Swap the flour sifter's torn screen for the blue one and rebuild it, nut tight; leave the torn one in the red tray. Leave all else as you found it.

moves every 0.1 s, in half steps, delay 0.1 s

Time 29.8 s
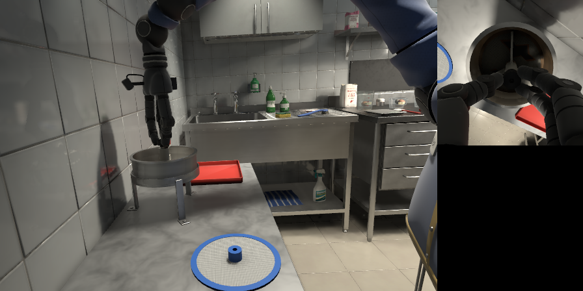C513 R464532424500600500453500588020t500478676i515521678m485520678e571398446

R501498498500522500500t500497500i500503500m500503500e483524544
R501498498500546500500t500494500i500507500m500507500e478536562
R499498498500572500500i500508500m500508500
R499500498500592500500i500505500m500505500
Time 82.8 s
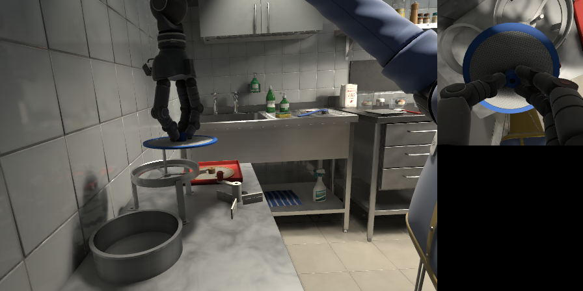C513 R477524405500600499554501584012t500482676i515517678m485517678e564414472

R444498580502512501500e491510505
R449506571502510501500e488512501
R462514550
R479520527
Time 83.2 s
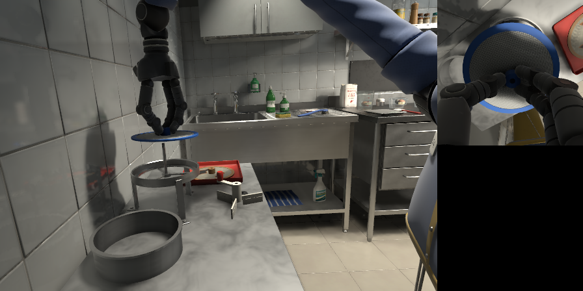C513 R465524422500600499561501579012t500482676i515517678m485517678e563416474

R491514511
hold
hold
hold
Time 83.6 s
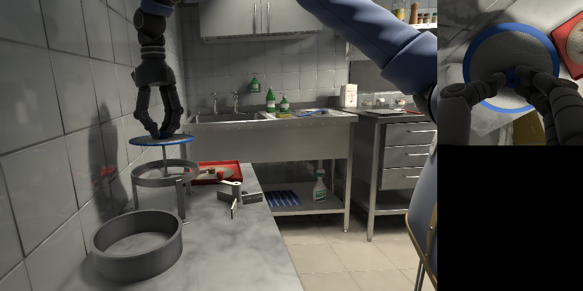C513 R463526425500600500561500579012t500482676i515517678m485517678e562418475

hold
R503502495
R503506495
R503508495
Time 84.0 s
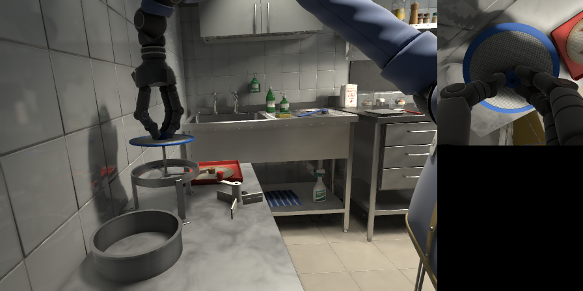C513 R463527424499600500561500579012t500482676i515517678m485517678e562418475

R503510495
R501510498
R501508498
R501504498
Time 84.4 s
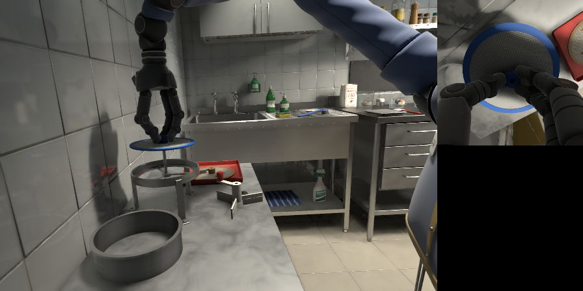C513 R463530424499600500561500579012t500482676i515517678m485517678e561419476

hold
hold
R501518498
R501542498
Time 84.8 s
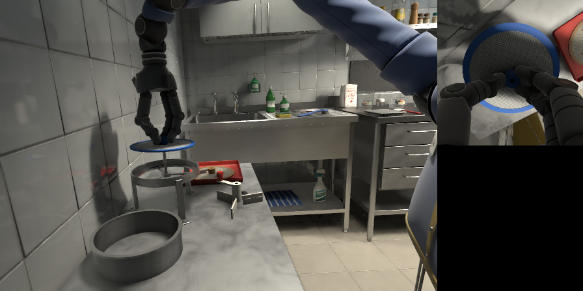C513 R463530424499600500561500579012t500482676i515517678m485517678e561419476

R499562498
R501568498
R501558498
R501540498e483522507
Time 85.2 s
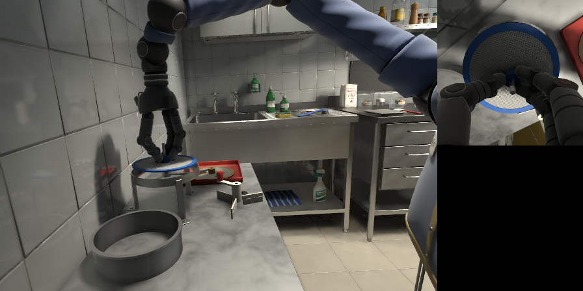C513 R463544424500600500561500579012t500482676i515517678m485517678e556426479

R501524496e488514503
R501514496e490512503
R501508498e493510504
Re494506502
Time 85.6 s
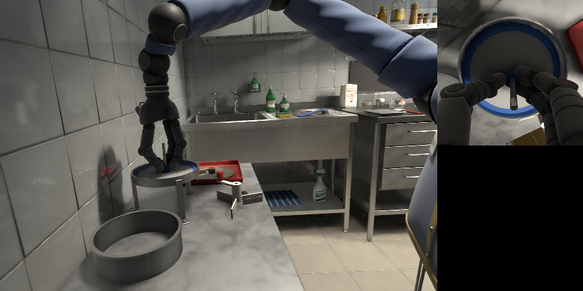C513 R463550424499600500561500579012t500482676i515517678m485517678e554429480

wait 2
Rt500509496i500491496m500493497
R501496498t500503499i500497499m500498499
Rt500499500i500501500m500501500
Rt500498500i500502500m500502500
Rt500497500i500503500m500503500
Rt500496500i500504500m500504500
R501498498t500490500i500512500m500512500
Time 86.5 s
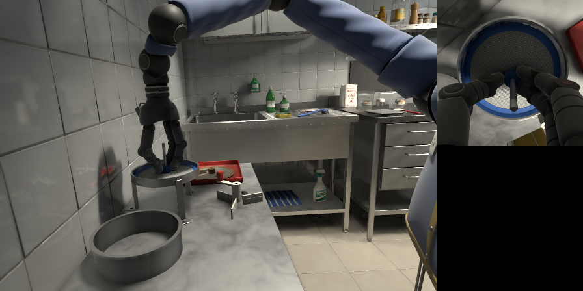C513 R463550424499600500561500579017t500479676i515519678m485519678e554429480

Ri500510500m500510500
Ri500507500m500507500
R501496498t500499500i500501500m500501500
R501478498
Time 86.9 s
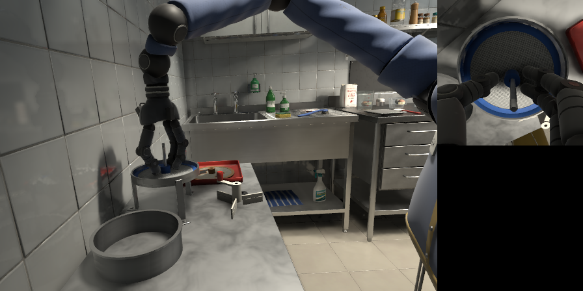C513 R463550424499600500561500579037t500470676i515529678m485529678e554429480

R501458498
R501442498
R501434496
R501430496
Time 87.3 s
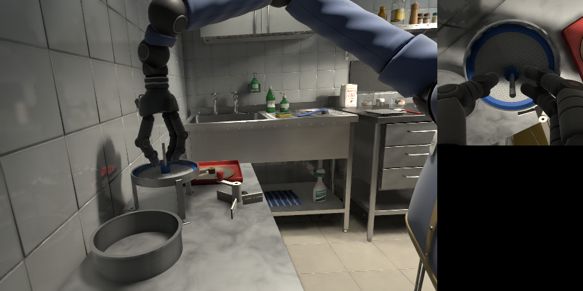C513 R463544424499600500561500579036t500470676i515529678m485529678e557425479

R501432498
R507444494
R513460488e515480487
R529480469504504507500
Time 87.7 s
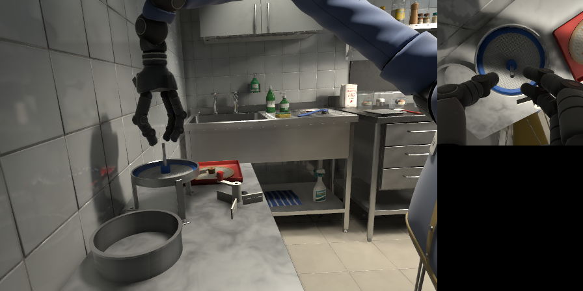C513 R464529424499600500561501579036t500470676i515529678m485529678e561419477

R545498448508506512500
R552512427509508518500
R546524414510510522500
R534536407511510524500e481494464
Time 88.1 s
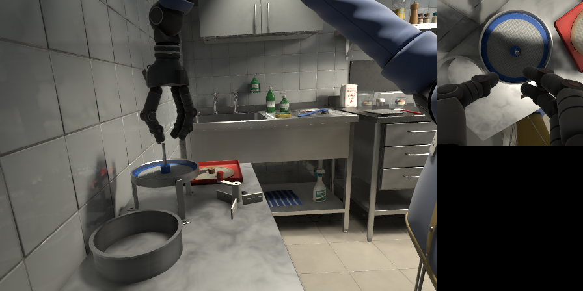C513 R472528414491599505564502577036t500470676i515529678m485529678e565416476

R519546407511510524500e466496445
R507560415509510524500e453506436
R500570425509510524500
R497576445507510523500
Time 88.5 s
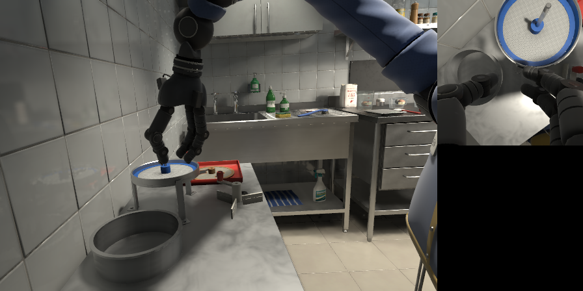C513 R476538395474595514569508572036t500470676i515529678m485529678e558414464

R495576462506508521500
R496566478504504515500e455528459
R499550490502502508500e468522476
R501526498
